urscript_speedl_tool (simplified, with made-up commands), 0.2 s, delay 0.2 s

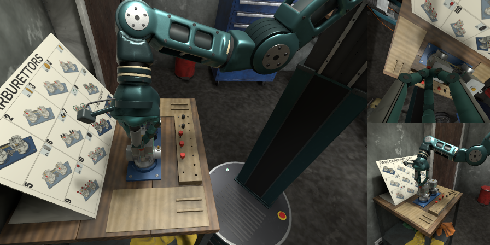R -72 369 292, 0 100 1, -4 -1 100, 0, tips 0 -7 154, 7 4 152, -5 3 153. Base. Camera 520, 5 72 69, 100 -8 0

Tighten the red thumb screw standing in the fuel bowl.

speedl(in_tool([0.002, 0.002, 0.069, -0.01, 0.01, -0.08]), a=5)
rq_move(255)
set_thumb([0.000, -0.019, 0.005])
set_index([0.020, 0.010, 0.010])
set_middle([-0.020, 0.010, 0.010])
set_base([0.000, 0.000, 0.00])
